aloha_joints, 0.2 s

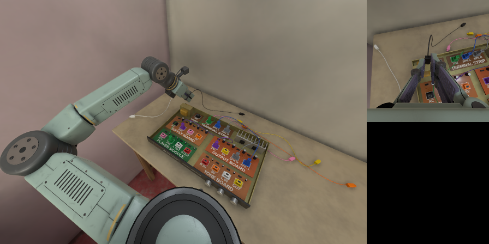R joints -70 93 77 115 81 61 3, 757 -21 151, 44 -47 -76, -76 -65 -4, 12. Torso joints 621. Base. Camera 234 0 548, 67 0 -75, 0 -100 0
[-1.221, 1.621, 1.335, 2.013, 1.419, 1.060, 0.059, 0.10, 0.621, 0.000, 0.000, 0.000]

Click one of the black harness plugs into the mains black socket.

[-1.315, 1.516, 1.430, 2.272, 1.843, 0.814, -0.371, 0.00, 0.621, 0.000, 0.000, 0.000]
